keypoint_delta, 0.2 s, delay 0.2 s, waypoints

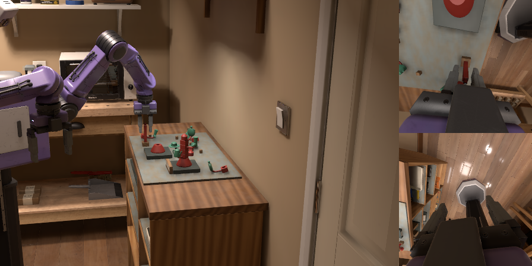R -420 482 1376, 0 100 0, -74 0 -67, 94. L -224 613 2085, 0 100 0, -98 0 -19, 32. Camera 696, 0 29 96, 100 -2 0

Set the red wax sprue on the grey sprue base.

R499500499501500500501500501 L500512500500499501500499501
